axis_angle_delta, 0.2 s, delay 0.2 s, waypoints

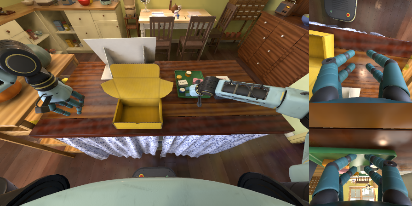R 573 -240 930, 58 1 -81, -3 100 -1, 16, tips 19 -16 131, 19 16 131, -19 16 131, -19 -16 131. L 363 330 1067, 0 2 -100, -16 99 2, 25, tips 19 21 131, 19 -21 131, -19 -21 131, -19 21 131. Base. Head -1 54. Camera 127 0 1425, 59 -1 -81, -1 -100 0

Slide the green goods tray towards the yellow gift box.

right position: -12.0 1.1 0.0; rotation: 0.09 0.99 -0.08 1.0; gripper: 1.7; thumb: 0.0 0.0 0.0; index: 0.0 -0.1 0.0; middle: 0.0 0.0 0.0; ring: 0.0 0.0 0.0
left position: 0.1 0.0 0.0; rotation: 0.70 -0.71 -0.09 0.1; gripper: 2.6; thumb: 0.0 0.0 0.0; index: 0.0 0.0 0.0; middle: 0.0 -0.1 0.0; ring: 0.0 0.0 0.0
base: 0.0 0.0 0.0
head: 0.1 0.0
